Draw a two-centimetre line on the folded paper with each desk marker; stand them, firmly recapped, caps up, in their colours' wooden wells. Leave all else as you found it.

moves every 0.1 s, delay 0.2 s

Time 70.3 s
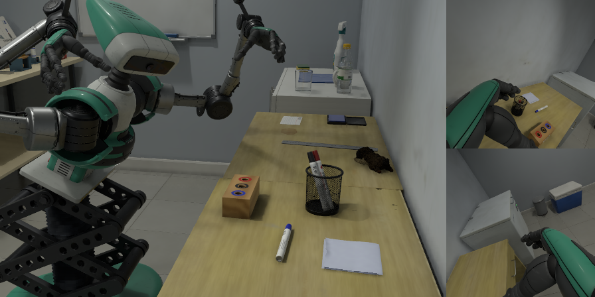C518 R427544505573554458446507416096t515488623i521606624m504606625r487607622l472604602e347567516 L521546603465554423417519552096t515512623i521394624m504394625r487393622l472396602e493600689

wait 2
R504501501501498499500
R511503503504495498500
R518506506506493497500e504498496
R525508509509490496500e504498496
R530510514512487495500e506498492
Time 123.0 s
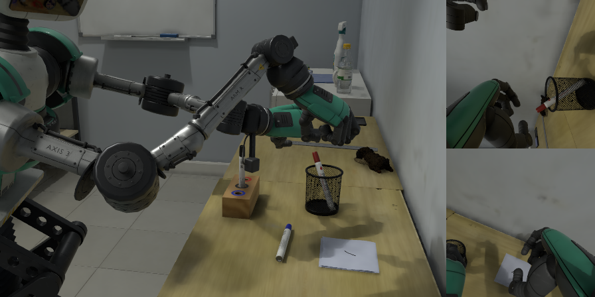C518 R547572484506596527597501474015t518526606i518568607m506544574r490540566l478539560e460571436 L544587527523559578404528507015t517475606i518433608m506456574r490460566l479461560e460566558

R501498498500503501500 L512507507499496499500
hold
R500499500
hold
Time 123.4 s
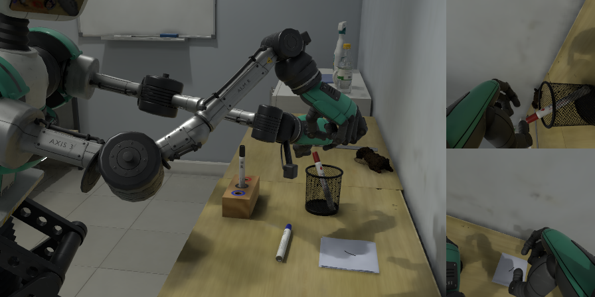C518 R549571483505596528595505468015t518526606i518568607m506544574r490540566l478539560e461569437 L552592530513562578404527495015t517475606i518433608m506456574r490460566l479461560e459565551

hold
hold
L501505507499500500500
L502511514
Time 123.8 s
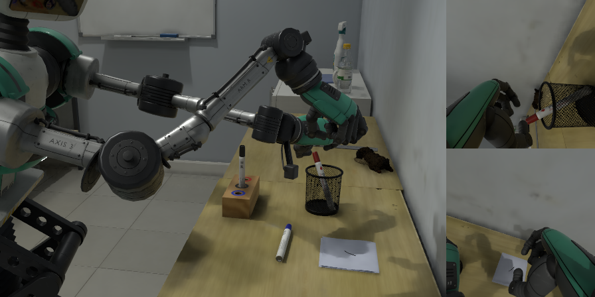C518 R549571483505596528595504468015t518526606i518568607m506544574r490540566l478539560e461569437 L552592530514562577404528496015t517475606i518433608m506456574r490460566l479461560e459565551

L502513516
L502511514
L502509512
L501508511
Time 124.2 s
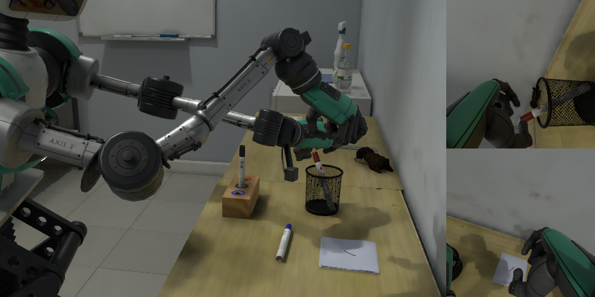C518 R549571483505596528595504468015t518526606i518568607m506544574r490540566l478539560e461569437 L553596536514562577404527496015t517475606i518433608m506456574r490460566l479461560e459567556

L500505507
hold
hold
Lt500497500i500503500
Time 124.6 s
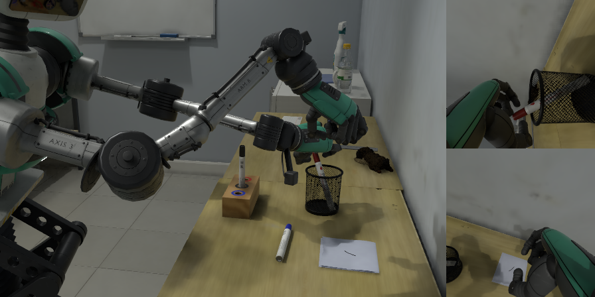C518 R549571483505596528595504468015t518526606i518568607m506544574r490540566l478539560e461569437 L553599539514562577404527496015t517475606i518433608m506456574r490460566l479461560e459569558

Lt500495500i500505500
Li500505500
Lt500497500i500505500
Li501505500
Lt501498500i501505500
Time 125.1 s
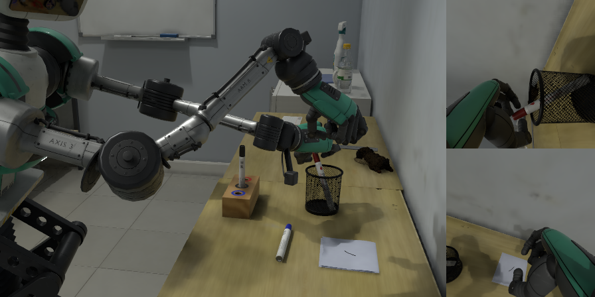C518 R549571483505596528595504468015t518526606i518568607m506544574r490540566l478539560e461569437 L553599539514562577404527496008t517470607i518437608m506456574r490460566l479461560e459569558

Lt501497500i501505500
Lt500496500i500505500
Lt500500499i500501500
L500500500t500499498i500502498r500500499l500500499
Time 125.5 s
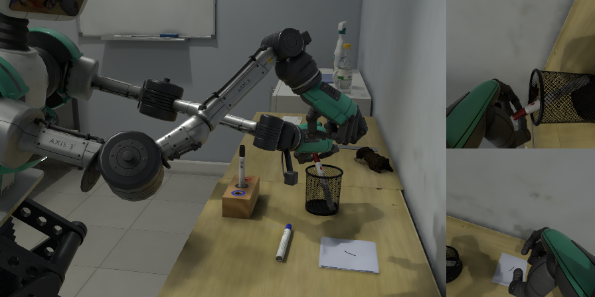C518 R549571483505596528595504468015t518526606i518568607m506544574r490540566l478539560e461569437 L553599539514562577404527496003t518468607i519442608m506456574r490460566l479461560e459568558

Lt500496497i501505496m500500497r500500497l500500497
Ll501500497
L500497500t500495499i501505498m500500497r500500497
L499485502i501506498m500500497r500500497l501499497
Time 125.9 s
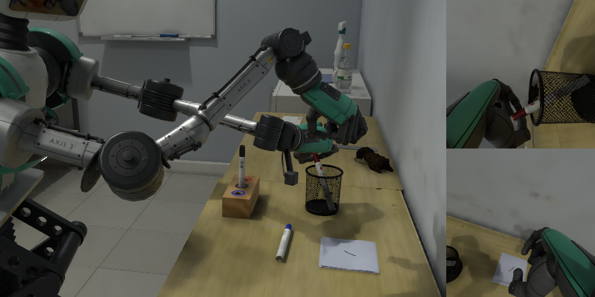C518 R549571483505596528595504468015t518526606i518568607m506544574r490540566l478539560e461569437 L554599539514562577404527496002t518467606i519443607m506456572r490460564l479461558e459568558

L498472504m500500497
L497465505t501496498m500500497r500500497
L497463504m500500497r500500497l500500498e503483511
L497462504
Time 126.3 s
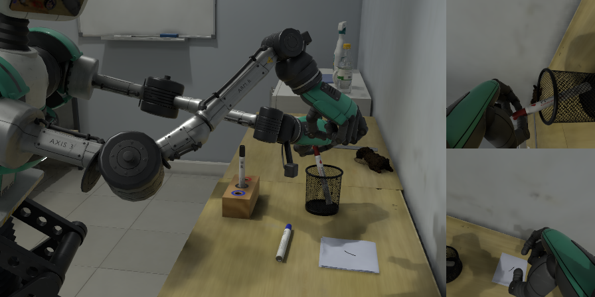C518 R549571483505596528595504468015t518526606i518568607m506544574r490540566l478539560e461569437 L553592540515562577404528496001t517467607i519444608m506456569r490460561l479460555e460565561

L497462504m500500497r500499497l500500498
L498466505
L498472504
L498483502m500499498r500499499l500499499
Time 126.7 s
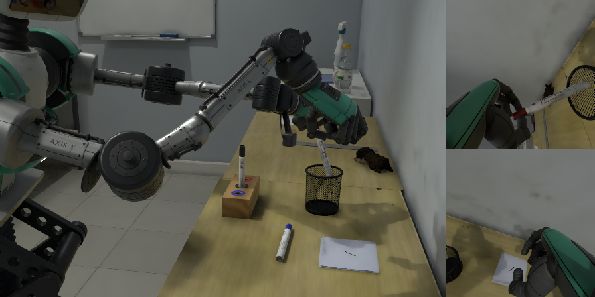C518 R549571483505596528595504468015t518526606i518568607m506544574r490540566l478539560e461569437 L552576542514562577404528496001t518466606i518444608m507456565r490460558l479460553e461558564

hold
hold
Lr499499499l500499499
hold
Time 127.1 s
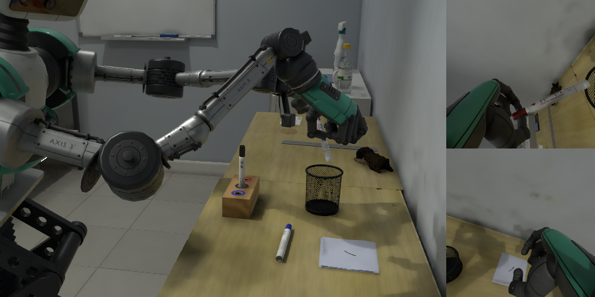C518 R549571483505596528595504468015t518526606i518568607m506544574r490540566l478539560e461569437 L551570543514562577404527496002t518466606i518444608m507455563r490459557l478459552e461557565

hold
R500496502 L503494495497503500500t500494497i501508496r500499500l500500501
R501491504500501501500 L506488491494507499500t501487493i503514491m500500502r500499501
R501487505500502501500 L508483487491510499500t502479487i504520485m500500501
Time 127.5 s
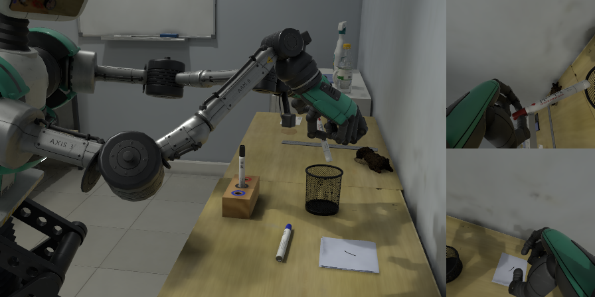C518 R549571483505596528595504468015t518526606i518568607m506544574r490540566l478539560e461568438 L552570543515563577404527496002t518466606i518444608m507455563r490458556l478458551e461556565

R501486506500502501500e504485505 L509482485489512499500i505520485
R501486507501502501500e504483504 L510481484489514499500t503478487i505521485m500500499r500500499
R501487507501503501500e504484505 L510483484488515499500l501500499
R501489507500503502500 L508486484488515499500
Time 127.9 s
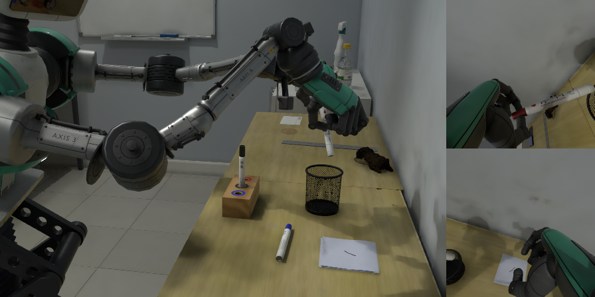C518 R550566485504596528594506466015t518526606i518568607m506544574r490540566l478539560e463562440 L556563536526572564404528507000t517465605i519445607m507455564r490457557l478459552e461554567

R501490506500503502500 L507489485488514499500
R501491507500502501500 L506491486488514499500
R501493507500502501500 L505494487488515500500
R500496506501503501500 L504497487488515500500
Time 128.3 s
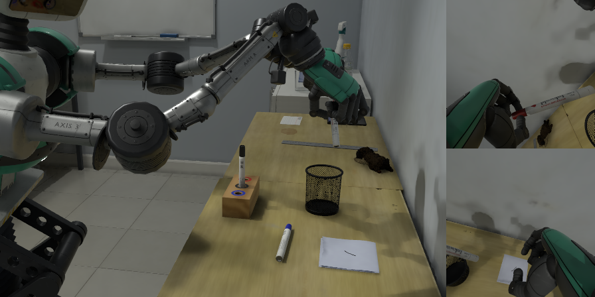C518 R550561488503596528592509462015t518526606i518568607m506544574r490540566l478539560e464557444 L560558529539581544408532522000t517465606i519445608m507455563r490458556l478459551e461554570

R500497506501503501500 L504499488488514499500
R500498506500502502500 L503502488488514499500e497508512
R499499506500502502500 L501504489488515500500
R499501507500503501500 L500507490488515500500
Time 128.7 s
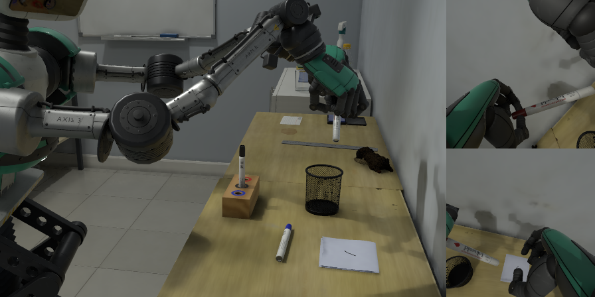C518 R551559491502596529590511458015t518526606i518568607m506544574r490540566l478539560e465554447 L562557522546587520414537536000t517465606i519445608m507455563r490458556l478459551e460557574

R499502506500503501500 L500509490488515500500
R498504506501502502500 L499513491488515500500
R498506506501502502500 L498515491488515500500
R499508505500503501500 L496518492489515499500
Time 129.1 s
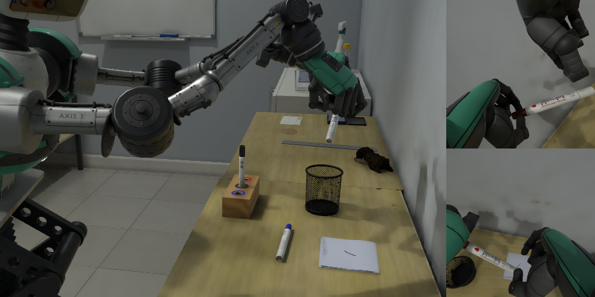C518 R550560493501596529588513455015t518526606i518568607m506544574r490540566l478539560e465554450 L562561517547588495423544547000t516465606i519445608m507455563r490458556l478459551e458563577

R498509505500503501500 L496519492489514499500
R498509505501502501500 L495520493489514500500
R498509505500502501500 L495520494490513500500
R498508504500501501500 L496516496493509500500
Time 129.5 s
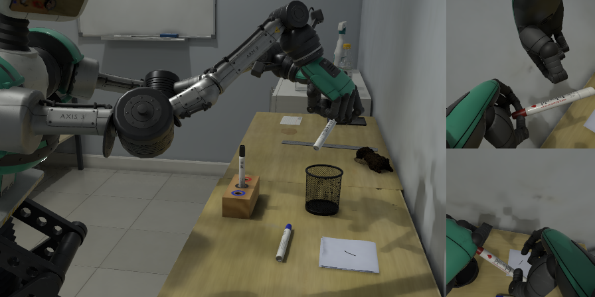C518 R550564496500595530586515452015t518526606i518568607m506544574r490540566l478539560e465555451 L561569512544585471435553555000t516465606i519445608m507455563r490458556l478459551e456571579

R498506502500501501500 L497510497495506500500
R499502500 L498504499
hold
hold
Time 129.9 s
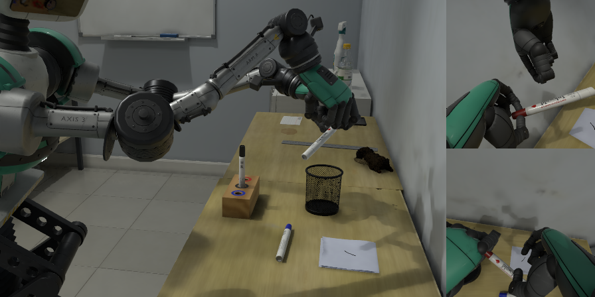C518 R549567497499595530585516450015t518526606i518568607m506544574r490540566l478539560e464557452 L559575510539581457442558557000t516465606i519445608m507455563r490458556l478459551e455575578

hold
hold
R498506503502504500500
R496512507504508500500 L500500499
R495516508504508501500
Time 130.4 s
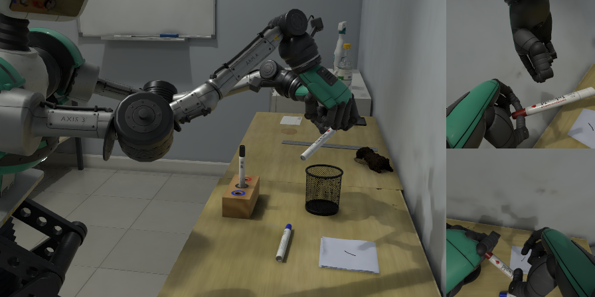C518 R549568498500595531584517448015t518526606i518568607m506544574r490540566l478539560e464558452 L559575510539581457442558557000t516465606i519445608m507455563r490458556l478459551e455575578

R496517508503507501500
R497517507 L499499500
R499515506
R499509504
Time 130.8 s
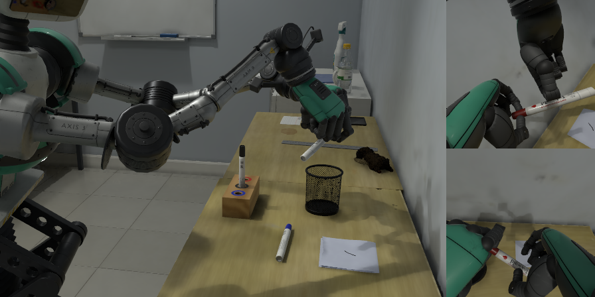C518 R547575501503593536579520441015t518526606i518568607m506544574r490540566l478539560e463563453 L559575510539581457442558557000t516465606i519445608m507455563r490458556l478459551e455575578

Lt505478487r500499500
hold
R500500500t500502500i500497500
Rt500505500i500495500
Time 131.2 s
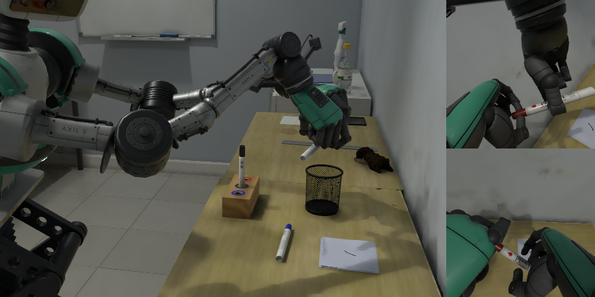C518 R547578502502593536579520442015t518526606i518568607m506544574r490540566l478539560e463564453 L559575510539581457442558557000t517465606i519445608m507455563r490457556l478459551e455575578

hold
Ri501495500
Ri501495500
Rt500501500i501495500
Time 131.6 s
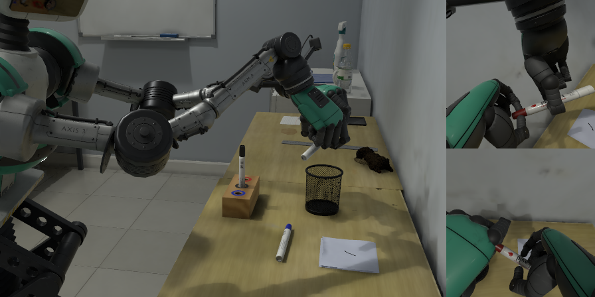C518 R547578502502593536579520442008t518531606i518563608m506544574r490540566l478539560e463564453 L559575510539581457442558557000t517465606i519445608m507455563r490457556l478459551e455575578

Rt500502500i500495500
Rt500503500i500495500
Rt500499500i500499500
Rt501508496i502492495m500500498r500500499l501501499
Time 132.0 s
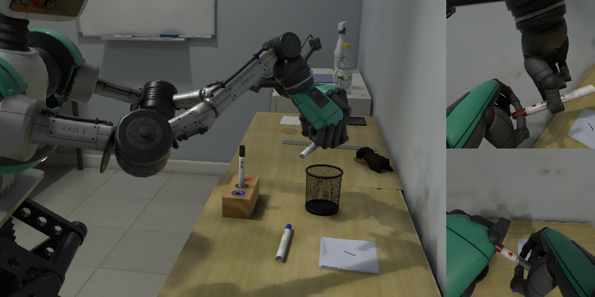C518 R547578502502593536579520442004t518532606i518558608m506544574r490540566l478539560e463564453 L559575510539581457442558557000t517465606i519445608m507455563r490457556l478459551e455575578

Rt502516491i503485489m500500497r500500497l501500497
Rt502522488i504481486m500500497
Rt502520489m500500497r500500497l501500497
R499499499t502520489i503480487m500500497r500500497l501501497
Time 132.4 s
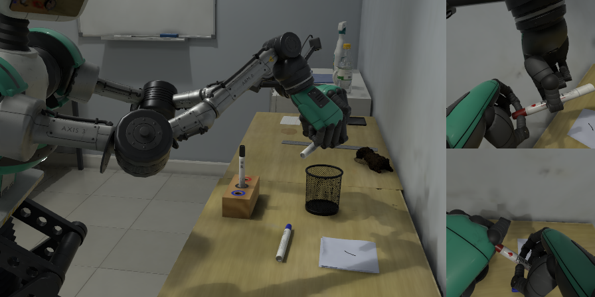C518 R547578502502593536579520442001t518535605i520557607m506544571r490540564l479539557e463564453 L559575510539581457442558557000t517465606i519445608m507455563r490457556l478459551e455575578

R498500498m500500497
R497501497m500500497r500500497l500500498
R497501497m500500497r500500497l500500498
R497501496
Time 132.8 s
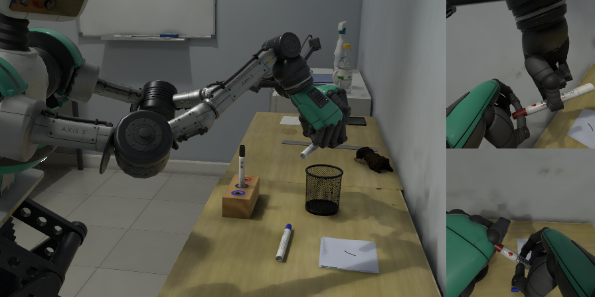C518 R547578502502593536579520442000t518535605i519558607m506544568r490540560l479540554e463565453 L559575510539581457442558557000t518465606i519445608m507455563r490457556l478459551e454575578

R497501496i504479486m500500497r500501498l500501498
R497501496e500500491
R497501495500501500500e500499489
R496501495m500501498r499501499l500501499e500500490
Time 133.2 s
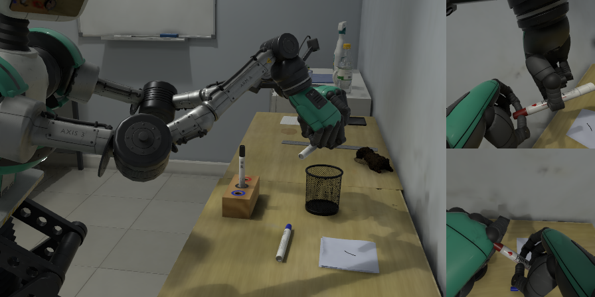C518 R546578501503593536579520442000t518535605i519557608m506544564r490540558l479540552e463565451 L559575509539581457442558557000t518466606i519445608m507455563r490457556l478459551e454575578

R496502494e499501490
R496502495e499502490
R496501495i504479485r500501499e500501489
R494501493e499501485
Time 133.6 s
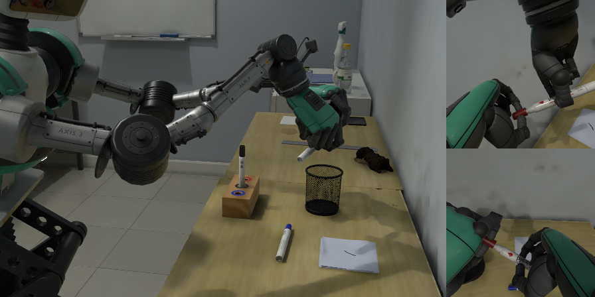C518 R545579499503593536578520441001t517535605i519557608m506545563r490541557l478541551e463565447 L559575510539581457442558557000t518465606i519445608m507455563r490457556l478459551e454575578

R492502490e498500481
R490505486498498500500e497500478
R490510483494496500500e497503479
R494513482490494500500
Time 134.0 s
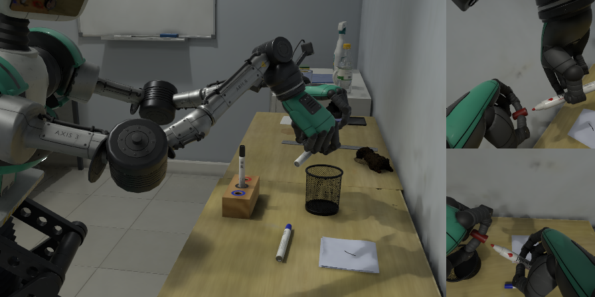C518 R541581495503594534579519442001t517535605i519557608m506545563r490542556l478541551e462566439 L559575510539581457442558557000t518465606i519445608m507455563r490457556l478459551e454575578

R498514483487492501500
R501514484485491501500
R501515485484490501500
R502515485484490501500
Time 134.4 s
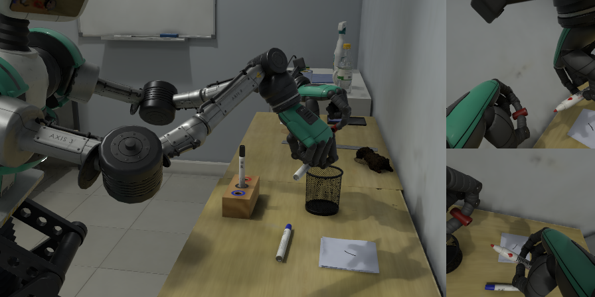C518 R540587487499599517585510448001t517535605i519557608m506545563r490542556l478541551e461567434 L559575510539581457442558557000t518465606i519445608m507455563r490457556l478459551e455575578

R503515486484490501500
R504515487484491501500
R505515487484491501500
R505515488484491501500
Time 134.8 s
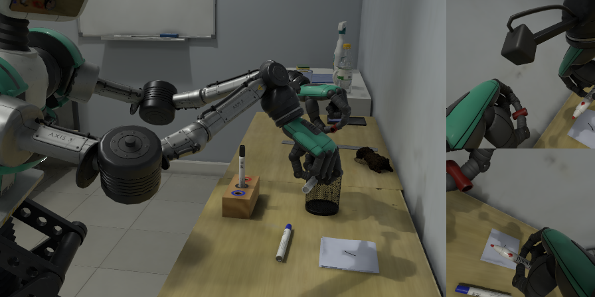C518 R541594480496600492591500459001t517535605i519557608m506545563r490542556l478541551e461566434 L559575510539581457442558557000t518465606i519445608m507455563r490457556l478459551e455575578

R505515488484491501500
R506515489484491501500 L499500500
R507515489484491501500
R508515491484491501500
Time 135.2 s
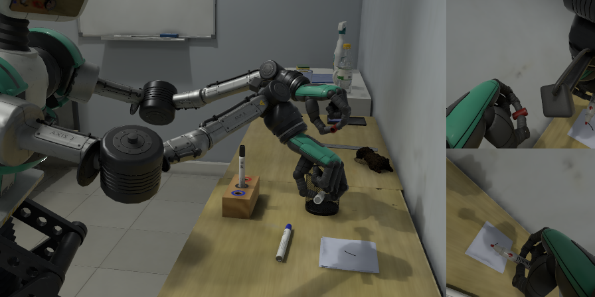C518 R544601474497595468596494473001t517535605i519557608m506545563r490542556l478541551e461566435 L559575510539581457442558557000t518465606i519445608m507455563r490457556l478459551e454575578

R509514491484491502500
R509514491484491502500 L500500500501501501500
R509514492484491502500
R510514493484492502500 L499499499500500500500
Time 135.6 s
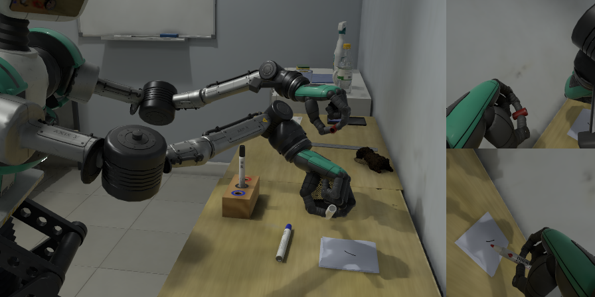C518 R548607469500584446599492487001t517535605i519557608m506545563r490542556l478541551e462567438 L559575510539582458442557558000t518465606i519445608m507455563r490457556l478459551e455575578

R510512493486493501500t504519488r500501499
R507509495489494501500
R505506497493496501500
R502503499496498500500
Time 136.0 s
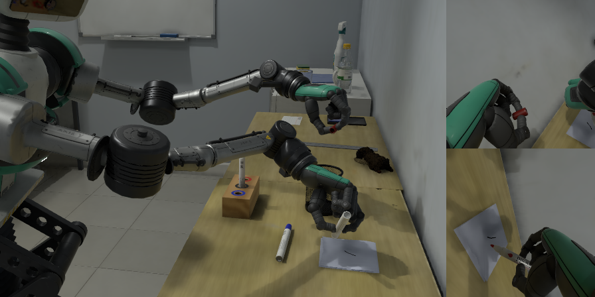C518 R552612465504571430600493499001t517535605i519557608m506545563r490543556l478541551e462568443 L559575510539582458442557558000t518465606i519445608m507455563r490457556l478459551e455575578

hold
hold
hold
R501504500
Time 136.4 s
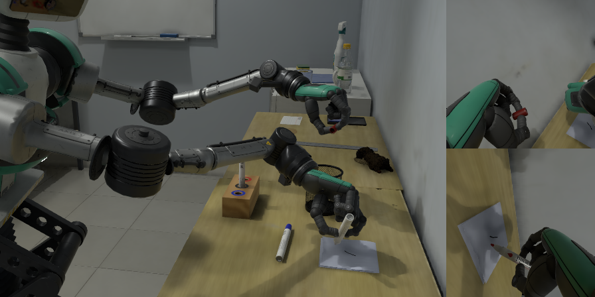C518 R553612465506569427600493501001t517535605i519557608m506545563r490543556l478541551e462568444 L559575510539582458442557558000t518465606i519445608m507455563r490457556l478459551e455575578

R501509500
R500510500 L500500500
R500507500
R500503500
hold
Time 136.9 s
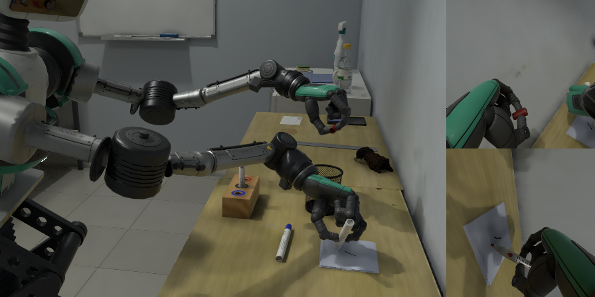C518 R554616465505569428600493501001t517535605i519557608m506545563r490543556l478541551e462570445 L559575510539582458442557558000t518465606i519445608m507455563r490457556l478459551e455575578

R499500497
R499500493
R500500491
R500499492
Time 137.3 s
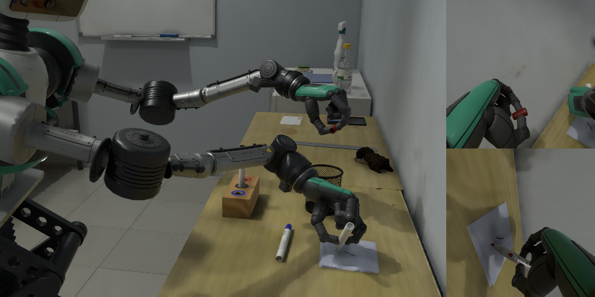C518 R553616464506569428600493501001t517535605i519557608m506545563r490543556l478541551e462570444 L559575510539582458442557558000t518465606i519445608m507455563r490457556l478459551e455575578

R500499495
hold
hold
R500500498
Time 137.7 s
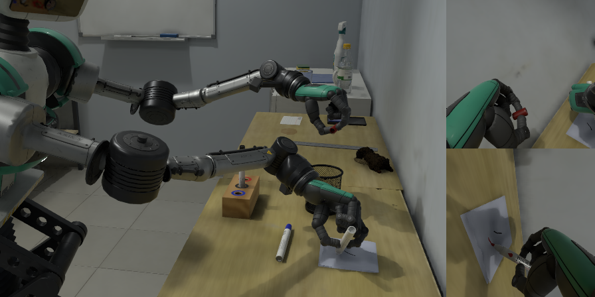C518 R554616461506569428600493501001t517535605i519557608m506545563r490543556l478541551e461570442 L559575510539582458442557558000t518465606i519445608m507455563r490457556l478459551e455575578

R500500496
hold
R499498499501500500500
R498490501502501500500
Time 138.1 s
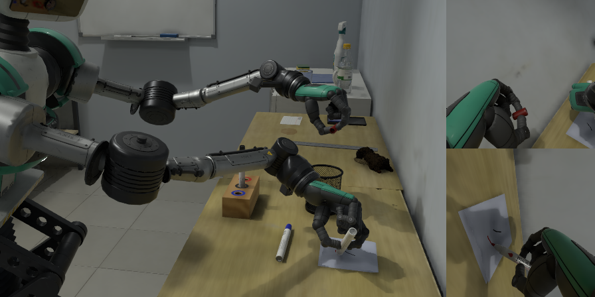C518 R554617460506569428600493501001t517535605i519557608m506545563r490543556l478541551e461570441 L559575510539582458442557558000t518465606i519445608m507455563r490457556l478459551e455575578

R497481503505502499500
R494478507509503499500
R491480508513505499500e500492489
R491482510516507498500t504520489e500492490
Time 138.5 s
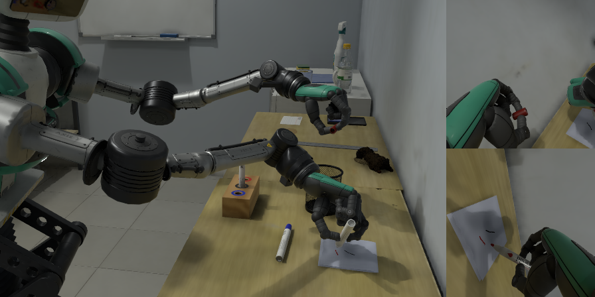C518 R552611462504574433600492498001t517535605i519557608m506545563r490543556l478541551e461568438 L559575510539582458442557558000t518465606i519445608m507455563r490457556l478459551e455575578

R492482511517507498500
R492482512516507499500 L500500500
R493482512516507499500
R493483513517508499500
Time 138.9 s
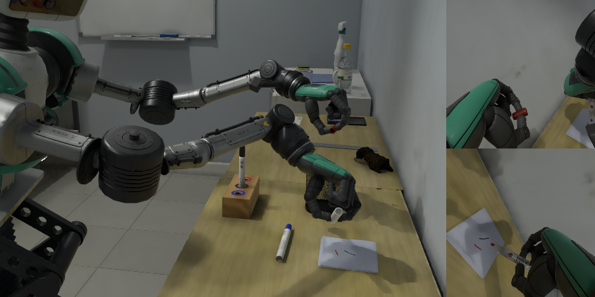C518 R548604467501588452599492487001t518535606i519557608m506545563r490543556l478541551e461566434 L559575510538582458442557558000t518465606i519445608m507455563r490457556l478459551e455575578

R494483513517508499500
R495483513516507500500
R495484514516507500500 L500499500
R496485515516508499500
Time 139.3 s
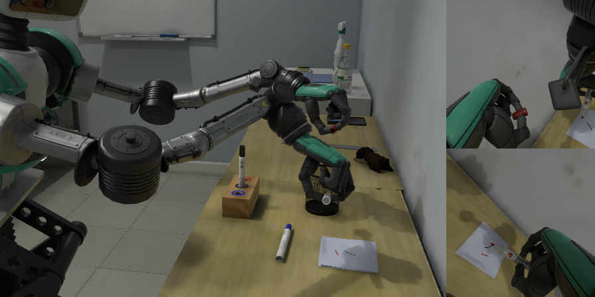C518 R545597474498597476597495474001t518535606i519557607m506545563r490543556l478541551e461566433 L559575510539582458442557558000t518465606i519445608m507455563r490457556l478459551e455574578

R497485515516508499500 L500499500500500499500
R497485515516507500500
R498485515516507500500
R499485516516508500500
